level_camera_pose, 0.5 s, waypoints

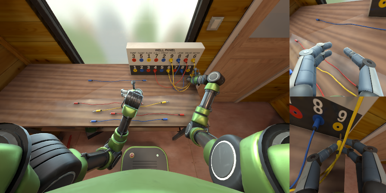R 387 578 590, 8 55 83, 91 -38 16, 10, tips 0 -8 145, 12 24 146, -12 13 147. L -128 548 410, -59 54 59, 81 38 45, 29, tips 0 24 145, 12 -22 146, -12 -22 146. Base. Head 0 56. Camera 638, 0 83 55, 100 0 0
R597645397508555583591462516010t500500500i500500500m500500500 L468637353441554559581538545029t500500500i500500500m500500500 B500500500 E500500

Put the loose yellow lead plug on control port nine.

R593642397500554584589462525000t500510496m500480491 Li500501500
